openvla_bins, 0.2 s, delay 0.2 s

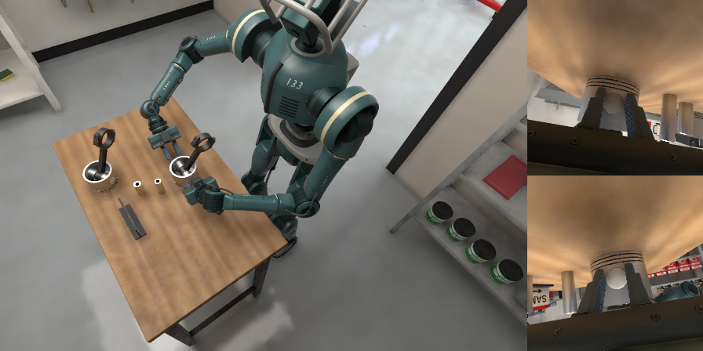R -331 -57 1174, 42 89 19, 81 -46 37, 27. L -260 29 1126, -51 -23 83, -81 46 -36, 27. Base. Camera 1876, 7 -54 -84

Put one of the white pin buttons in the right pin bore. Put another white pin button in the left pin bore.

128 128 128 127 129 128 86 128 128 128 129 127 128 87 128 128 128
